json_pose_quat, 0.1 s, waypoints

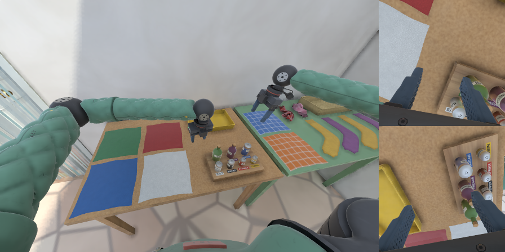R 596 -497 280, 1 21 -98, -100 5 0, 83. L 572 -163 194, 15 1 -99, 12 -99 1, 55. Base. Head -12 42. Camera 144 -25 694, 72 -15 -68, -21 -98 0
{"right": {"position": [0.596, -0.497, 0.280], "rotation": [0.075, -0.687, 0.720, 0.071], "gripper": 0.083}, "left": {"position": [0.572, -0.163, 0.194], "rotation": [0.001, -0.995, -0.061, -0.077], "gripper": 0.055}, "base": [0.000, 0.000, 0.000], "head": [-0.210, 0.734]}

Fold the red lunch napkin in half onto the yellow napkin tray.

{"right": {"position": [0.649, -0.396, 0.256], "rotation": [0.075, -0.687, 0.720, 0.070], "gripper": 0.068}, "left": {"position": [0.620, -0.087, 0.186], "rotation": [0.007, -0.971, -0.230, -0.059]}, "base": [0.000, -0.001, -0.001], "head": [-0.215, 0.733]}
